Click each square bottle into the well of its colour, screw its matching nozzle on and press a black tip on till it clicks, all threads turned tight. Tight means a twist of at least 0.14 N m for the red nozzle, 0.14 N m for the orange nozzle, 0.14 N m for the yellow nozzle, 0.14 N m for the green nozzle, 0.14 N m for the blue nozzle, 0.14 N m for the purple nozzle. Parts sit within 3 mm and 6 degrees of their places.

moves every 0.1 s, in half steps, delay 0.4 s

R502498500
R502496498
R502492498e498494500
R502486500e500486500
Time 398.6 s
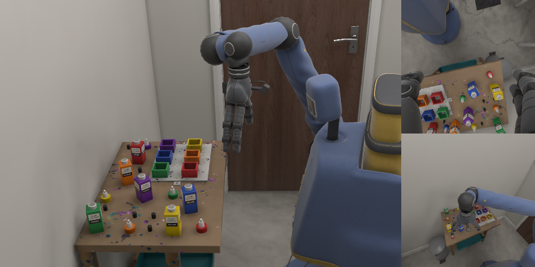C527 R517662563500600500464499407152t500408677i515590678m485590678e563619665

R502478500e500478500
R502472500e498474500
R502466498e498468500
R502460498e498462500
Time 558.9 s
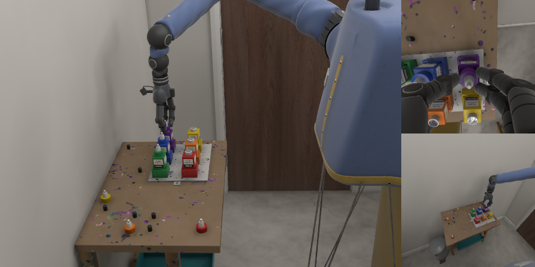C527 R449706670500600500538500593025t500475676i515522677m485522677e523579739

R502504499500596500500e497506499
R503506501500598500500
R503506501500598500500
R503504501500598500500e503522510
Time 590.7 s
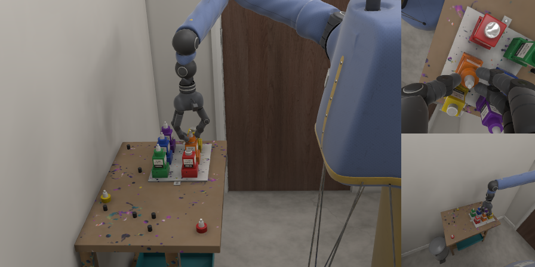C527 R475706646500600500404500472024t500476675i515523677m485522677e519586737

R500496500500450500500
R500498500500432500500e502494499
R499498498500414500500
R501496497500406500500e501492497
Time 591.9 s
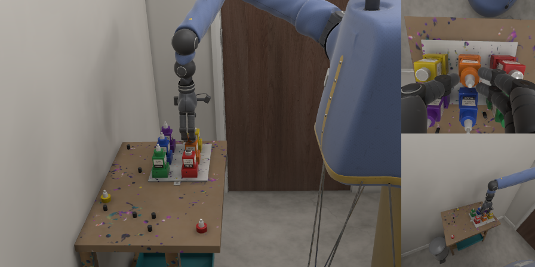C527 R474705646500600500506500400030t500473676i515527677m485526677e519578735

R500498494501404502500e498492494
R501500496501404502500
R501498497500404500500e501490497
R503496497500404500500
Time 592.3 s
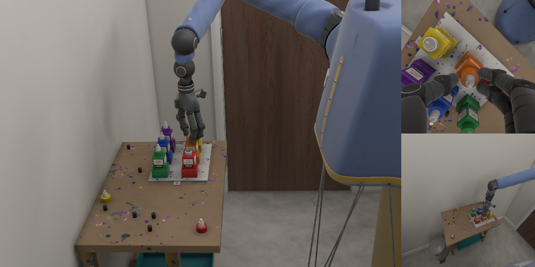C527 R474705646500600500568500427033t500472676i515527678m485527678e518577734

R503496495500404500500e501490497
R503498495500404500500
R503498497500404500500t500499500e501490497
R503496497500404500500
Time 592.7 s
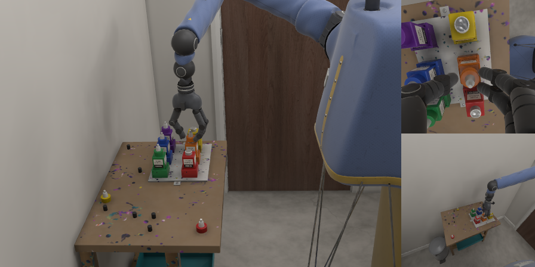C527 R474706646500600500599500489034t500471676i515528678m485528678e518574733

R503496497501404502500
R503498497501404502500e504490501
R503498497500402500500
R505496496500402500500e503490497
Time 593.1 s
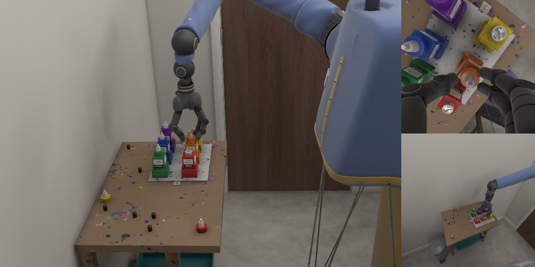C527 R474706645500600500583500556035t500471676i515528678m485528678e518572731

R506498498500404500500
R504498499500410500500e504528518
R502496499500416500500e504546526
R503498501500444500500
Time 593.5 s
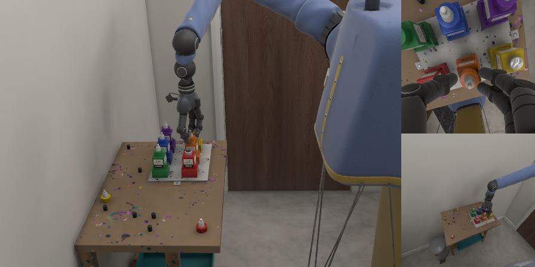C527 R474705645500600500535500594035t500470677i515528678m485528678e518570730

hold
R503498495500496500500
hold
hold
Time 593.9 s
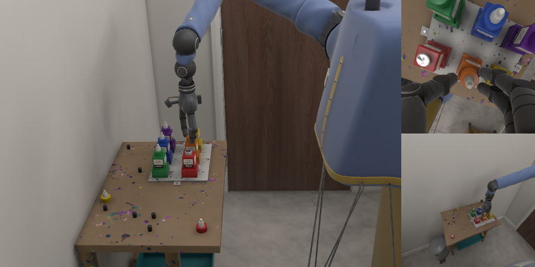C527 R475705645500600500470500595035t500470676i515528678m485528678e518573732

Rt500502500i500497500m500497500
Rt500505500i500495500m500495500
Ri500495500m500495500
Rt500505500i500494500m500495500
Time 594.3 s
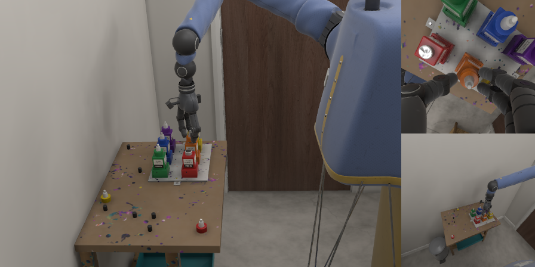C527 R475705645500600500460500592035t500470676i515528678m485528678e518574732

Rt500501499i500499499m500499499
Rt500506498i500495498m500495498
Rt500511496i500492497m500491497
Rt500513496i500490497m500489497
